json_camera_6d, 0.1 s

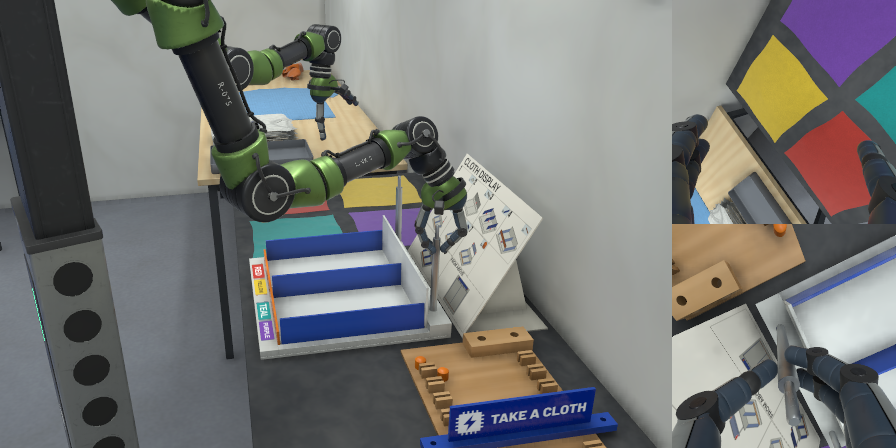R 210 45 1369, -4 91 41, -98 -11 14, 9, tips 0 -14 144, 12 9 146, -12 14 146. L 5 -307 1917, 35 63 69, -57 73 -38, 126, tips 0 75 145, 12 -74 147, -12 -74 147. Base. Camera 795, -2 -91 -41
{"right": {"position": [0.210, 0.045, 1.369], "rotation": [-0.173, 0.394, -0.903, -0.984, -0.110, 0.140], "gripper": 0.009, "thumb": [0.000, -0.014, 0.144], "index": [0.012, 0.009, 0.146], "middle": [-0.012, 0.014, 0.146]}, "left": {"position": [0.005, -0.307, 1.917], "rotation": [0.739, 0.260, -0.621, -0.573, 0.728, -0.377], "gripper": 0.126, "thumb": [0.000, 0.075, 0.145], "index": [0.012, -0.074, 0.147], "middle": [-0.012, -0.074, 0.147]}, "base": [0.000, 0.000, 0.000]}

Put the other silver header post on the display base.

{"right": {"position": [0.210, 0.045, 1.369], "rotation": [-0.173, 0.394, -0.903, -0.984, -0.110, 0.140], "gripper": 0.033, "thumb": [0.000, -0.027, 0.145], "index": [0.012, 0.026, 0.146], "middle": [-0.012, 0.026, 0.146]}, "left": {"position": [0.004, -0.307, 1.917], "rotation": [0.739, 0.260, -0.621, -0.572, 0.728, -0.376], "gripper": 0.126, "thumb": [0.000, 0.075, 0.145], "index": [0.012, -0.074, 0.147], "middle": [-0.012, -0.074, 0.147]}, "base": [0.000, 0.000, 0.000]}
